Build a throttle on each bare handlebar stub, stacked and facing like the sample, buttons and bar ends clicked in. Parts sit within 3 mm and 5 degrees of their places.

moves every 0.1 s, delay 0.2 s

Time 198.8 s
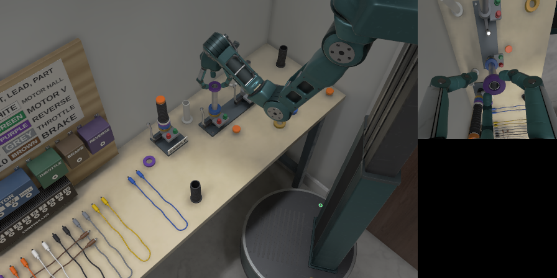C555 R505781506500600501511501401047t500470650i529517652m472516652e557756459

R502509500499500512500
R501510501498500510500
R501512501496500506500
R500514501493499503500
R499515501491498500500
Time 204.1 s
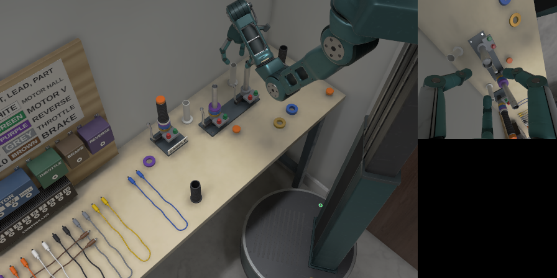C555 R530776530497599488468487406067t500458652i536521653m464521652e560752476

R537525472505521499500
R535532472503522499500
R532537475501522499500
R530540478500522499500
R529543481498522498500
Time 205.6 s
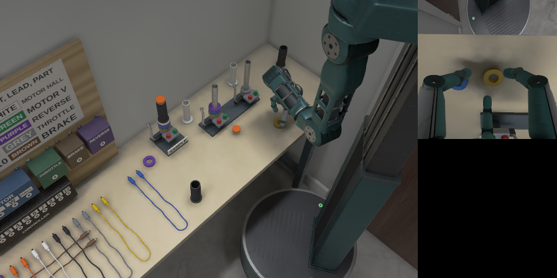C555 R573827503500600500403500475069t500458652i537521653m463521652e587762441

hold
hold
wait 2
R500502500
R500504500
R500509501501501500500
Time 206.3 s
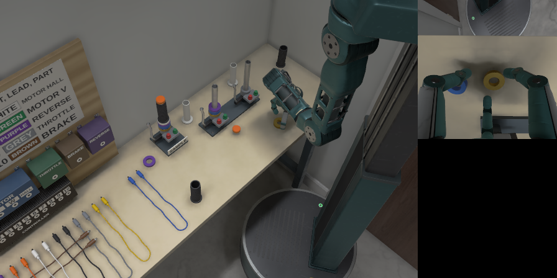C555 R574829503500600500403500475069t500458652i537521653m463521652e587762441

R500512501t500502500i497498500m502499500
R500510500t500508500i493496500m507496500
R500506500t500506500i496498500m504498500
R500503500i494497498m505497499
Rt500507498i489494497m510494497
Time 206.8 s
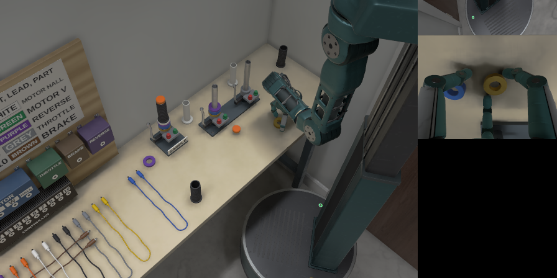C555 R574833503500600500403500476064t500460652i535520653m465520652e586762441

Rt500511497i485491495m515492495
Rm513493496
hold
Rt500501500
hold
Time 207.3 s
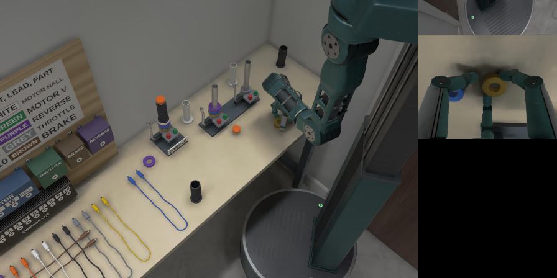C555 R574834503500600500403500476046t500473650i529517651m471517651e586762441

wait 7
R500498500
R500496500
R499489501
R498481502500498500500
R494474505500492500500
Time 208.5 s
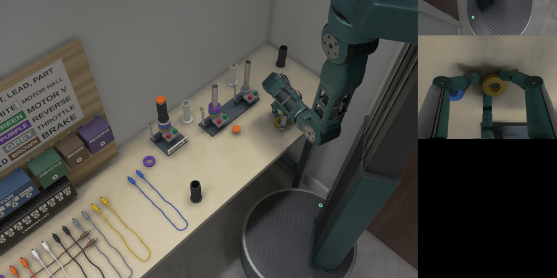C555 R574833503500600500403500476045t500474650i529517651m471517651e586762441

R489469509500485500500
R485465513500478501500
R483463516500473501500
R482463517501471500500
R481463517501470500500
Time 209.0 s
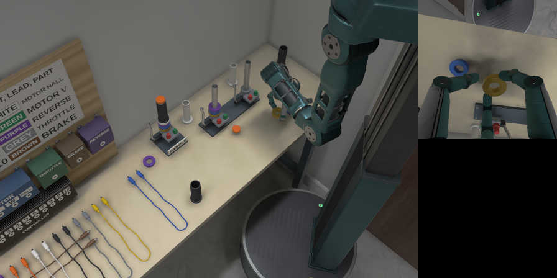C555 R569819507500600501410500457045t500474650i529517651m471517651e586762441

R480464517500470500500
R480463518500470500500
R480464518500470500500
R480464518500470500500
R481464518500471500500
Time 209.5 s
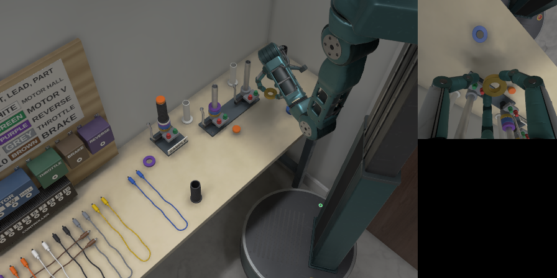C555 R559799516500600501446501416045t500474650i529517651m471517651e583762447

R481466518499472500500
R481469517499474500500
R481473515500479500500
R483479512500486500500
R487485509499493500500
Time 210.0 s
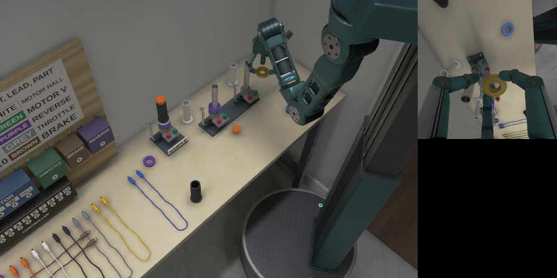C555 R548781525500600500496500400045t500474650i529517651m471517651e575760460

R492491506
R495496503500499501500
R498498501
hold
hold
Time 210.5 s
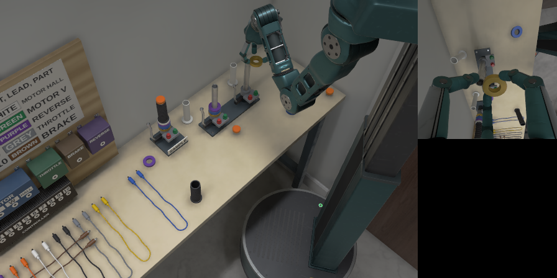C555 R542774530500600499510499401045t500474650i529517651m471517651e570757468

hold
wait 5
R499500501
R496500502
R491501506
R487503510499501500500
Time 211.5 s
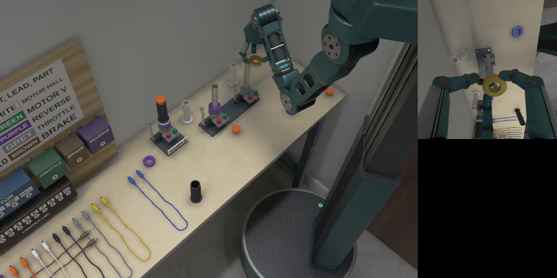C555 R542774530499600500510500401045t500474650i529517651m471517651e570757468

R487507511
R490509509499500501500
R495510504
R499508501
R500509499
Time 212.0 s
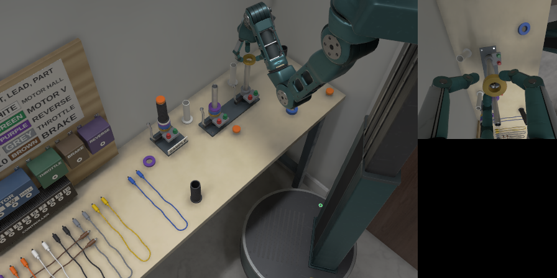C555 R536777535499600498510498400045t500474650i529517651m471517651e568755472

R500511500500500500500
R500516500498500500500
R500519500497500500500
R500519501493500499500
R500518501489500499500
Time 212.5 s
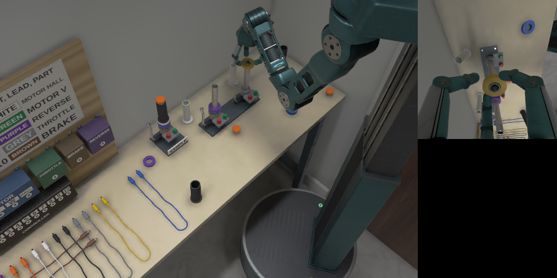C555 R536783535499600497510497401045t500474650i529517651m471517651e569756470

R499518502485500499500
R499520502483500498500
R500519502483500498500
R500519501484500498500
R500519500486500499500
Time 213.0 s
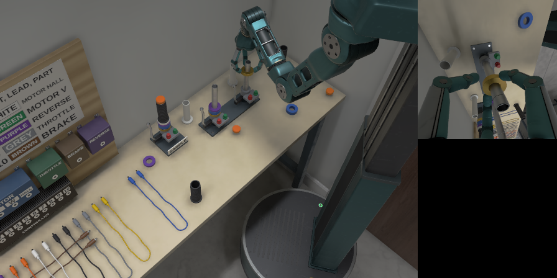C555 R536794535501597475510475404045t500474650i529517651m471517651e567753477

R500520500489500499500
R500523500494500500500
R500526500498500500500
R500527499
R500525499
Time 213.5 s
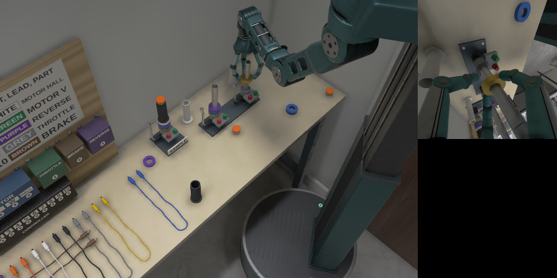C555 R536805535504588453509453412045t500474650i529517651m471517651e564747487

R500520499
R500514499
R500509499
R500504500
R500502500
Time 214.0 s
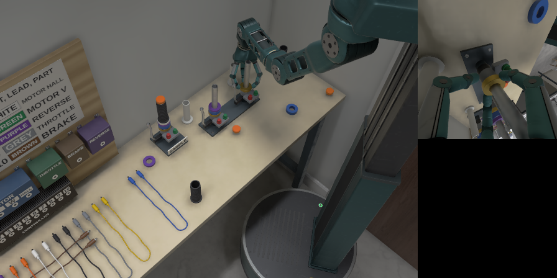C555 R536817535504588453509452413045t500474650i529517651m471517651e564746488

hold
hold
hold
hold
hold
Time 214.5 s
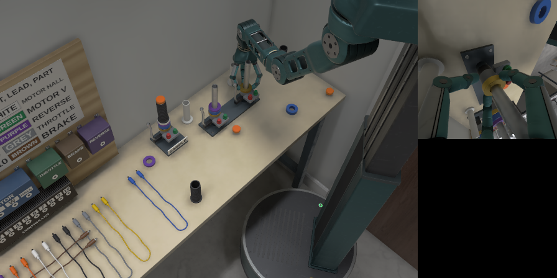C555 R536817535504588453509453412045t500474650i529517651m471517651e563746489

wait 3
Rt500498500i490494497m509495497
R500501500t500493502i497498500m502499500
Rt500487503i504503501m495503501
Rt500487502i507504501m493504501
Ri507504501m493504501
hold
Ri501501500m499501500
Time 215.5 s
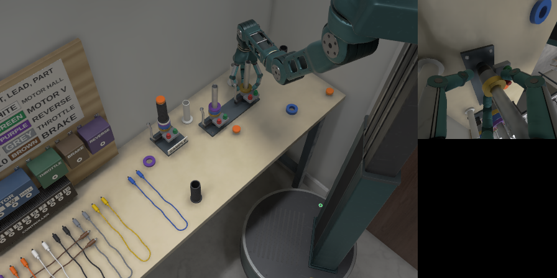C555 R536818535504588453509453412061t500461652i533519652m466519652e564746488

R500498501
R500496502
R499492504
R500489506
R503489510
